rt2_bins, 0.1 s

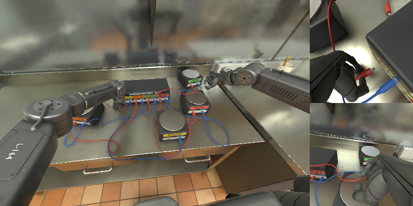R 561 -357 210, 20 50 -84, 94 -34 2, 9, tips 14 24 91, 15 55 92, 5 37 63, -8 34 55, -18 33 49. L 658 95 21, 12 -47 -87, -11 -88 46, 2, tips 14 -29 89, 17 -49 91, 6 -38 53, -8 -36 47, -18 -35 43. Base. Head -10 45. Camera 135 -16 564, 69 -12 -71, -17 -98 0

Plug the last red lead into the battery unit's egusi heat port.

0 128 128 128 128 128 128 227 128 128 128 128 128 128 128 128 128 128 128 128 128 128 128 129 128 128 128 128 129 255 128 128 128 128 128 128 128 128 128 128 128 128 128 128 128 128 128 128 128 128
